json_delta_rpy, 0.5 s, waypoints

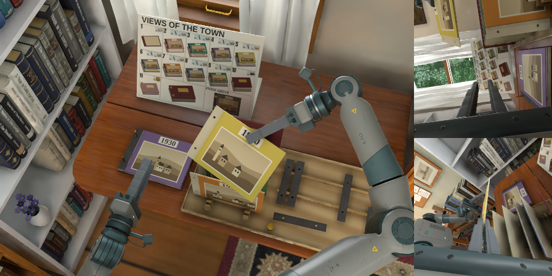R 482 -454 311, 8 88 -47, 42 -46 -78, 4. L 561 -177 192, 78 -62 -1, 0 1 -100, 24. Base. Camera -27 -204 1305, 48 -12 -87, -32 -94 -4

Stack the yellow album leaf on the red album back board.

{"right": {"position": {"x": 10.8, "y": -26.6, "z": -31.2}, "rotation": {"roll": 18.6, "pitch": 15.5, "yaw": -4.6}, "grip": 0.00}, "left": {"position": {"x": -72.1, "y": -88.1, "z": 58.4}, "rotation": {"roll": -0.3, "pitch": -0.5, "yaw": -19.0}}, "base": {"forward": 0.1, "left": 0.2, "turn_left": 0.0}}
